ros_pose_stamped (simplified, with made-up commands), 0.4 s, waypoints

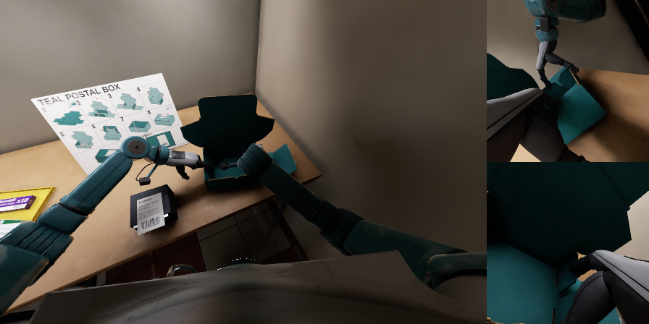R 470 -82 908, 7 -3 -100, 95 -31 7, 96, tips 13 -18 120, 21 109 123, 4 108 124. L 466 129 893, 4 -21 -98, -16 96 -21, 54, tips 15 0 125, 14 -99 125, 6 -39 69. Base. Head -6 54. Camera 121 -7 1416, 59 -6 -81, -10 -99 0
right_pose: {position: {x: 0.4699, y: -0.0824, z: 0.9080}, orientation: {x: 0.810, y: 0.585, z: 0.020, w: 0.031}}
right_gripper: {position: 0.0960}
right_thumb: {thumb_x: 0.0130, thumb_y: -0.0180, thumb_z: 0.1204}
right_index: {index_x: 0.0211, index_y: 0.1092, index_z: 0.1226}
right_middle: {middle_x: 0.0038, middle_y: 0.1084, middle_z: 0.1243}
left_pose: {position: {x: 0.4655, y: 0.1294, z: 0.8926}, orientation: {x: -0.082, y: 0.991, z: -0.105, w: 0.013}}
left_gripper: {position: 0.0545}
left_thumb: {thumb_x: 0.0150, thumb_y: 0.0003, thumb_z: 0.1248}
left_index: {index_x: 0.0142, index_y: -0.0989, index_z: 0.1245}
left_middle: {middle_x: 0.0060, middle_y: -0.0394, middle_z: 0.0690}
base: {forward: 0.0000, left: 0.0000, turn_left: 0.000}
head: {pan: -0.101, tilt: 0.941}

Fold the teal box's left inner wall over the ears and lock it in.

right_pose: {position: {x: 0.4711, y: -0.0819, z: 0.9082}, orientation: {x: 0.812, y: 0.582, z: 0.020, w: 0.030}}
right_thumb: {thumb_x: 0.0176, thumb_y: -0.0129, thumb_z: 0.1227}
right_index: {index_x: 0.0205, index_y: 0.1105, index_z: 0.1221}
right_middle: {middle_x: 0.0050, middle_y: 0.1095, middle_z: 0.1243}
left_pose: {position: {x: 0.4639, y: 0.1229, z: 0.9053}, orientation: {x: -0.070, y: 0.997, z: -0.017, w: 0.008}}
left_gripper: {position: 0.0392}
left_thumb: {thumb_x: 0.0150, thumb_y: 0.0006, thumb_z: 0.1248}
left_index: {index_x: 0.0162, index_y: -0.0639, index_z: 0.1255}
left_middle: {middle_x: 0.0053, middle_y: -0.0522, middle_z: 0.0816}
